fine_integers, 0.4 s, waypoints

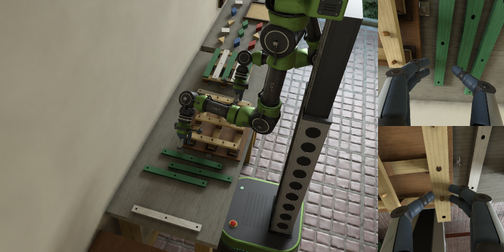R 248 -143 947, 1 -4 -100, -3 -100 4, 25, tips 0 -20 144, 12 22 146, -12 22 146. L 422 217 932, 0 0 -100, 5 100 0, 42, tips 0 30 145, 12 -29 147, -12 -29 147. Base. Camera 60 1356 2231, 20 -68 -70, -96 -29 0
24750,-14281,94700,31035,-540,156,2522,0,-2042,14360,1152,2190,14598,-1151,2191,14605,42248,21707,93249,840,31377,23,4194,0,2981,14505,1151,-2917,14669,-1151,-2928,14676,0,0,0

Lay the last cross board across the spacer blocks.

25097,-14078,93775,31035,-543,164,1032,0,880,12908,1151,-459,13497,-1151,-518,13511,42267,21708,93236,840,31384,26,4205,0,2995,14504,1151,-2928,14663,-1152,-2938,14670,-1,13,2
